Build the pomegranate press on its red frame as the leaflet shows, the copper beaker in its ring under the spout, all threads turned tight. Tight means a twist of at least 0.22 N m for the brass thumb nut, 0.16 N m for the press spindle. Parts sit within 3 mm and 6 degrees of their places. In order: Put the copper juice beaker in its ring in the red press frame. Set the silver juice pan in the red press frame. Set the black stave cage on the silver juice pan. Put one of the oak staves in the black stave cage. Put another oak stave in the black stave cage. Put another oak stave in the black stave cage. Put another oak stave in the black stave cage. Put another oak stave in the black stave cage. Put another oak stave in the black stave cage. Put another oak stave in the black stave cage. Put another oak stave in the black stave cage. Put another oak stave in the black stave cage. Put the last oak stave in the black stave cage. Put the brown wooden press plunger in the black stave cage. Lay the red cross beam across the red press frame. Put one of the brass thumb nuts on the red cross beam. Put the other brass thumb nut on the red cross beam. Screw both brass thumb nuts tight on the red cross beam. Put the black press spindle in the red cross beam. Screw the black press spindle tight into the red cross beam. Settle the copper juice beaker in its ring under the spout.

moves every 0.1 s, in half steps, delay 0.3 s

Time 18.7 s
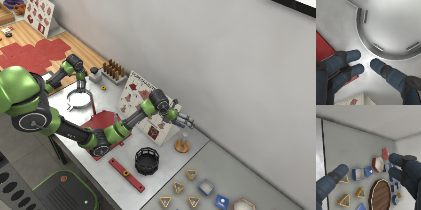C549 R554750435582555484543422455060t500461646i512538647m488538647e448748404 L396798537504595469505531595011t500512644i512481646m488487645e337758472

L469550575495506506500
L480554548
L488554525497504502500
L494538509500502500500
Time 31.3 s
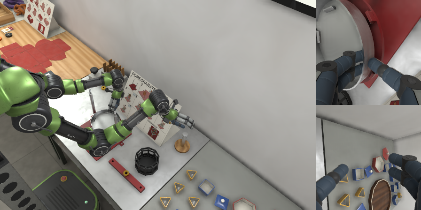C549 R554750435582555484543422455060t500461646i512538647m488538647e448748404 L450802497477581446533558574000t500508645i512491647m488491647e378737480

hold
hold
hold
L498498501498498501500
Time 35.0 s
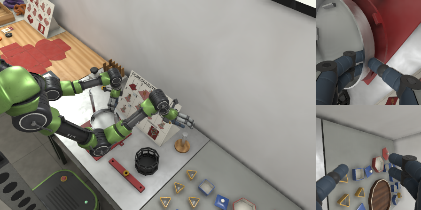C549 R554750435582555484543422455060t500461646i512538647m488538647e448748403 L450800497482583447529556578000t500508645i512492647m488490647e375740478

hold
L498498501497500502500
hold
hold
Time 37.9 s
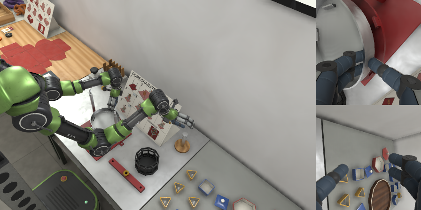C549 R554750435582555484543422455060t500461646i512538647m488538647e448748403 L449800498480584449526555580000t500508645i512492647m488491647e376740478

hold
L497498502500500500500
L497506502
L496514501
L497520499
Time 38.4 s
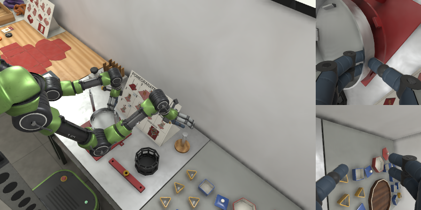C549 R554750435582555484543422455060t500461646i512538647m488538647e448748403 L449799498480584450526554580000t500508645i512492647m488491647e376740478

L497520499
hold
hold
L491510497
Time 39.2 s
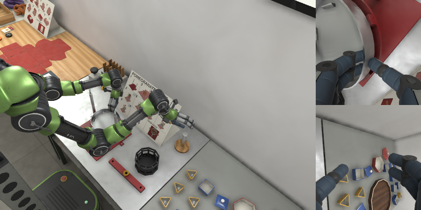C549 R554750435582555484543422455060t500461646i512538647m488538647e448748404 L450802499481585451527553580000t500507645i512492647m488490647e376739478

R498482501e501484502 Le498486501
R498470501e501472502 Le501472502
R497460499e501462502 Le503460501
R496456498e500458500 L492504498e505452504
R494460499e500458500 Le508450504
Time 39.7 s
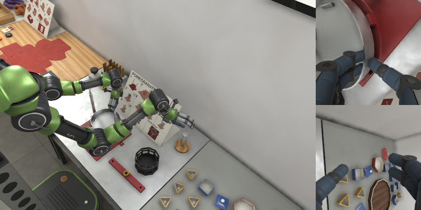C549 R554749435582555484543422455060t500461646i512538647m488538647e448747404 L450802499481585450527553580000t500507645i512492647m488490647e376739478

R494468499e498464501 L494496499e505458504
Re496472498 Le506462505
hold
hold
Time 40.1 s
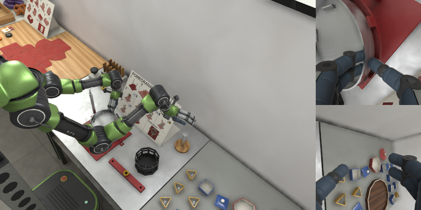C549 R554743435582555484543422455060t500461646i512538647m488538647e449742404 L449804498480584450527554580000t500508645i512492647m488491647e376734478

hold
hold
Rt500499500i500501500m500501500
Rt500490501i500510501m500510501
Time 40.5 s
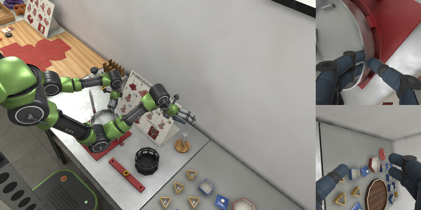C549 R554742435582555484543422455060t500461646i512538647m488538647e448739403 L449804498480585450527553580000t500508645i512492647m488491647e377730478

Rt500469499i500532499m500532499
Rt500450490i500547492m500547492
Rt500450483i500554481m500554481
Rt500462481i500538482m500538482
Ri500522487m500522487
hold
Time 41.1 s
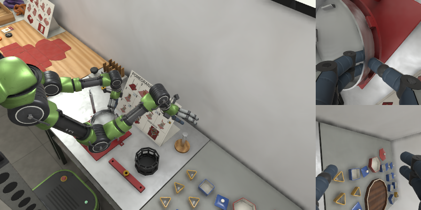C549 R554741435582555484543422455112t500435646i512564647m488564647e448739403 L449804498480585450527553580000t500508645i512492647m488491647e377730478

hold
R475516493510516508500t500504503i500495503m500495503 L497498499500500500500t500484493i500522487m500524486
R451538485523532516500t500513509i500486508m500486508 Lt500494498i500508497m500509496
R424562475534550525500 Lt500501500i500499500m500499500
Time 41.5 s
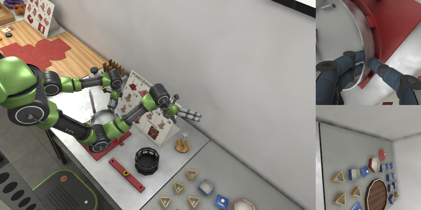C549 R554741435582555484543422455126t500398627i512602629m488602629e448739403 L449804498480585450527553580000t500508645i512492647m488491647e377730478

R407576467543562531500t500511507i500489507m500489507 L494496499t500502500i500498500m500498500
R397584464547570536500t500508506i500493505m500493505 L494478499t500504500i500497499m500497499
R392590463551574538500t500506504 L496456501t500504500i500497499m500497499
R391592461551574538500t500505503i500495503m500495503 L493428507500496500500t500507500i500494499m500494499
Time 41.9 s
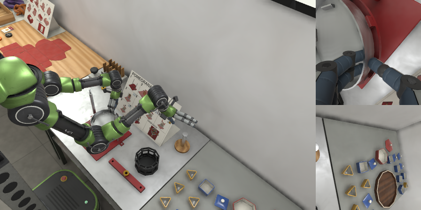C549 R548747433575562478541430441126t500407634i512592635m488592635e445741402 L449803498481585451527553581001t500508645i512490647m488489647e377730478

R391594461549574539500t500507504i500493504m500493504 L488412521500492500500t500507500i500495500m500496500
R399594463549574539500t500501501i500498501m500498501 L473408548498484501500t500505500m500498500
R406592466546572539500t500506503i500496502m500496502 L460416576498480501500i500499500
R419590471544568535500t500498499i500501499m500501499 L449432596498476501500
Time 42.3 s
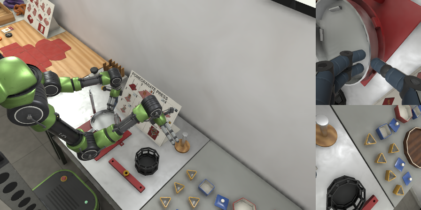C549 R531762427550583473522458412126t500415639i512585640m488585640e435746396 L449798499481585450526553581010t500513645i512487646m488486646e376731478

R432586476540560533500 L447444602498478501500
R449582482534554528500i500502499m500502499 L448456597500480500500
R463578485529546524500 L452462589500482500500
R478570489521532517500 L456468577500484500500
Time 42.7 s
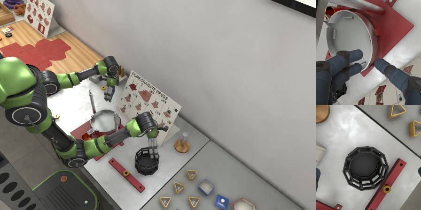C549 R515778421520597483489485402126t500419642i512581642m488581642e424750389 L444784509486585448518553583017t500518645i512484646m488483646e372732482

R488560494512520511500 L461472566500486500500
R493540497 L473480545502490499500
hold
hold
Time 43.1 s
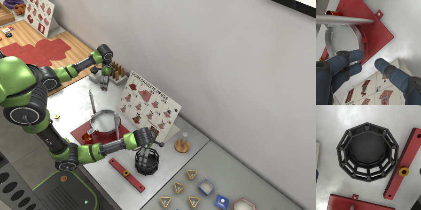C549 R507792419502600498463499407126t500416640i512583641m488583641e417752385 L436777524492584447508554584017t500518645i512484646m488483646e369731489

hold
R499498498
hold
hold
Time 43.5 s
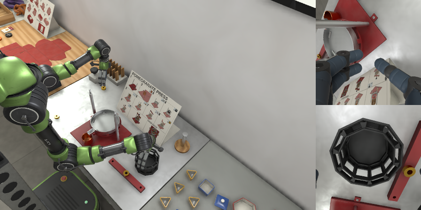C549 R507797418500600500460500408126t500416640i512583641m488583641e416752385 L433775530495585447505553585017t500518645i512484646m488483646e368731491

hold
R500498500
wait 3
R496518501
R493536505502502499500
R492548503
R494544502
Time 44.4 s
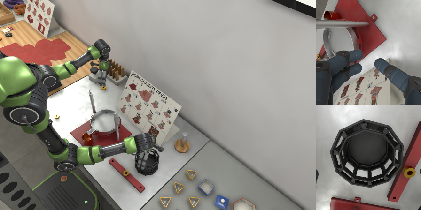C549 R507797418500600500460500408126t500416640i512583641m488583641e416752385 L433775530494585447505553585017t500518645i512484646m488483646e368731491

R497538499
R497530499
R497520499
R497510499t500505503i500497502m500497502
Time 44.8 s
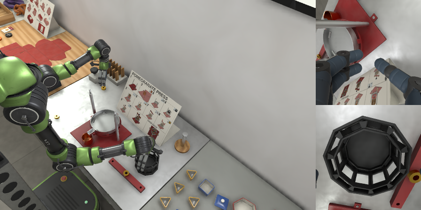C549 R507804419500600500459500409126t500416640i512583641m488583641e415752385 L433775530494585447505553585017t500518645i512484646m488483646e368731491

hold
Rt500505503i500496503m500496503
Rt500505503i500496503m500496503
Rt500505503i500496503m500496503
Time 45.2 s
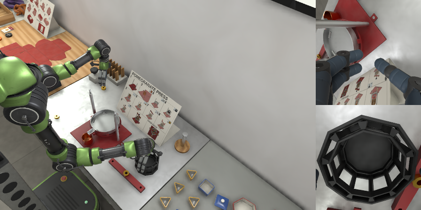C549 R507808419500600501459500409126t500418642i512582642m488582642e414752385 L433775530494585447505553585017t500518645i512484646m488483646e368731491

Rt500502501i500494503m500494503
Rt500500499i500493502m500493502
Rt500499499i500493501m500493501
Rt500515505i500491503m500491503
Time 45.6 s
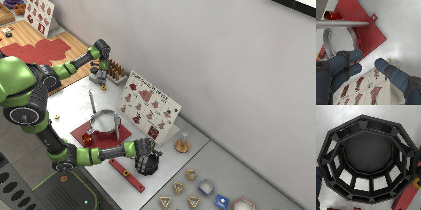C549 R507808419500600501459501409126t500423645i512578645m488578645e414752385 L433775530494585447505553585017t500518645i512484646m488483646e368731491

Rt500531509i500483506m500483506
Rt500544509i500474507m500474507 L497498499
Ri500472507m500472507
R497496499t500539505i500468507m500468507
R497476499
